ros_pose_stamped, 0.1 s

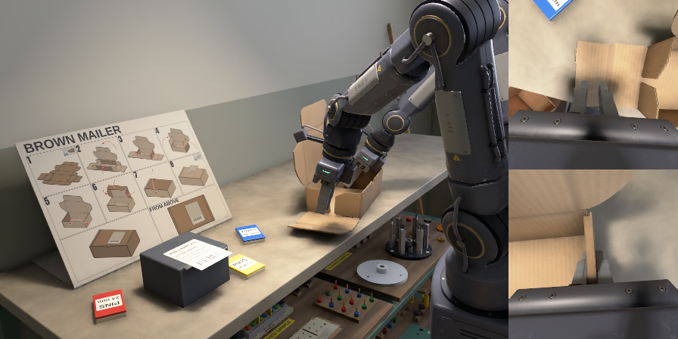R 492 -149 872, 55 10 -83, 18 -98 0, 9. L 398 160 920, 28 -1 -96, 18 -98 6, 16. Base. Camera -99 1005 1297, 61 -74 -28, -78 -62 -5
right_pose: {position: {x: 0.4923, y: -0.1487, z: 0.8719}, orientation: {x: -0.953, y: -0.087, z: -0.290, w: 0.027}}
right_gripper: {position: 0.0094}
left_pose: {position: {x: 0.3979, y: 0.1600, z: 0.9204}, orientation: {x: 0.985, y: 0.096, z: 0.143, w: 0.016}}
left_gripper: {position: 0.0163}
base: {forward: 0.0000, left: 0.0000, turn_left: 0.000}

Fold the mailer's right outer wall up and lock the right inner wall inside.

right_pose: {position: {x: 0.4927, y: -0.1483, z: 0.8654}, orientation: {x: -0.950, y: -0.086, z: -0.300, w: 0.027}}
right_gripper: {position: 0.0078}
left_pose: {position: {x: 0.4015, y: 0.2095, z: 0.9069}, orientation: {x: 0.984, y: 0.098, z: 0.142, w: 0.032}}
